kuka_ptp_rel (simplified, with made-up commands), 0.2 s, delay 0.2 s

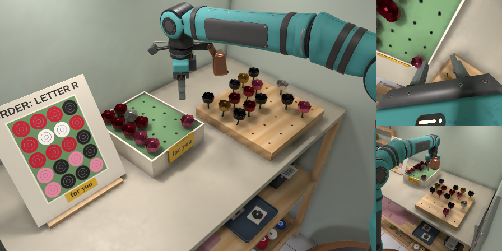R joints -13 13 86 -1 83 142, 766 157 946, -2 -2 -100, 78 -63 0, 56. Camera 71 706 1515, 60 -50 -63, -63 -77 1

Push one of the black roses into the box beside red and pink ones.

PTP_REL {A1 2.52, A2 -0.49, A3 2.02, A4 -0.20, A5 -1.44, A6 -2.48}
